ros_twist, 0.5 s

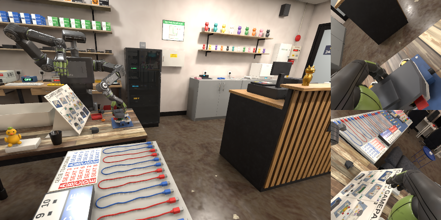R 424 -45 1107, 0 0 -100, 100 0 0, 96, tips 15 -12 123, 21 106 124, 4 106 125, -13 107 122, -28 104 102. L 579 286 827, -1 -1 -100, -6 -100 1, 65, tips 15 -7 125, 24 -88 125, 6 -88 125, -10 -43 56, -22 -41 51. Base. Camera 1747 138 1244, -86 40 -32, 41 91 4

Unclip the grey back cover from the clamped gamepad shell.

right_twist: {linear: {x: 0.000, y: 0.000, z: 0.000}, angular: {x: 0.00, y: 0.00, z: 0.00}}
right_gripper: {position: 0.096}
right_thumb: {thumb_x: 0.000, thumb_y: 0.000, thumb_z: 0.000}
right_index: {index_x: 0.000, index_y: 0.000, index_z: 0.000}
right_middle: {middle_x: 0.000, middle_y: 0.000, middle_z: 0.000}
right_ring: {ring_x: 0.000, ring_y: 0.000, ring_z: 0.000}
right_little: {little_x: 0.000, little_y: 0.000, little_z: 0.000}
left_twist: {linear: {x: 0.000, y: 0.001, z: 0.015}, angular: {x: 0.00, y: 0.00, z: 0.00}}
left_gripper: {position: 0.051}
left_thumb: {thumb_x: -0.006, thumb_y: 0.066, thumb_z: 0.029}
left_index: {index_x: 0.002, index_y: -0.034, index_z: 0.008}
left_middle: {middle_x: 0.003, middle_y: -0.034, middle_z: 0.012}
left_ring: {ring_x: 0.000, ring_y: -0.002, ring_z: -0.001}
left_little: {little_x: -0.001, little_y: -0.003, little_z: -0.002}
cmd_vel: {linear: {x: 0.000, y: 0.000}, angular: {z: 0.000}}
